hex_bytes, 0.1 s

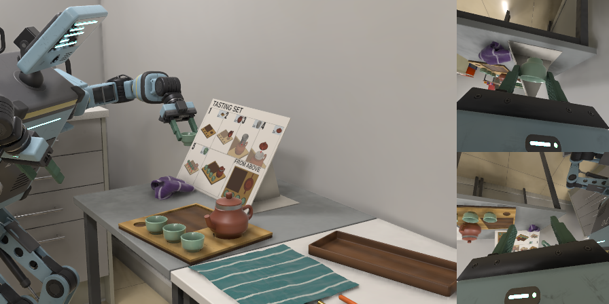R -425 407 1420, 27 77 58, -91 1 41, 70. L -136 458 2077, 36 70 -62, 87 -1 50, 53. Base. Camera 579, 0 24 97, 100 0 0

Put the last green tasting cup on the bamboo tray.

8008008008008008005E07A66DD84E841809834A52800800800
